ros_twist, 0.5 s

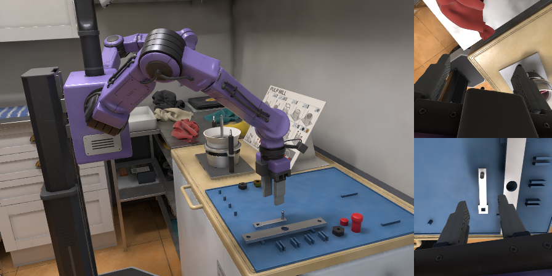R 481 -431 99, 4 1 -100, 14 -99 -1, 44. L 470 380 292, 0 0 -100, 71 -70 0, 94. Base. Camera 64 -1195 567, 27 91 -32, 95 -30 -5

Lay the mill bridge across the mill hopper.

right_twist: {linear: {x: -0.005, y: -0.069, z: -0.072}, angular: {x: 0.00, y: 0.08, z: -0.23}}
right_gripper: {position: 0.044}
left_twist: {linear: {x: 0.000, y: 0.000, z: 0.000}, angular: {x: 0.00, y: 0.00, z: 0.00}}
left_gripper: {position: 0.094}
cmd_vel: {linear: {x: 0.000, y: 0.000}, angular: {z: 0.000}}
